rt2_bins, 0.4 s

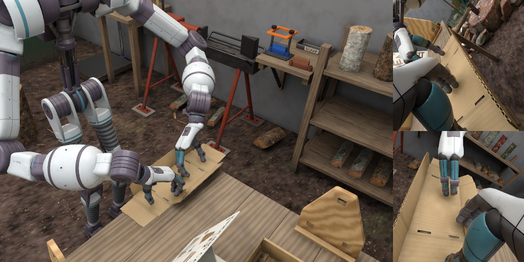R 602 -112 835, 2 4 -100, 34 94 4, 71, tips 21 13 153, 30 104 154, 6 105 154. L 577 88 822, 43 -3 -90, 0 100 -3, 93, tips 18 -3 153, 28 -117 154, 6 -115 155. Base. Camera 1210 -672 1772, -50 61 -62, 77 64 1

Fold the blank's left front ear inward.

0 102 74 149 126 121 134 103 128 128 128 128 128 128 128 127 128 128 128 128 128 128 128 57 128 128 128 128 128 128 128 128 128 128 128 128
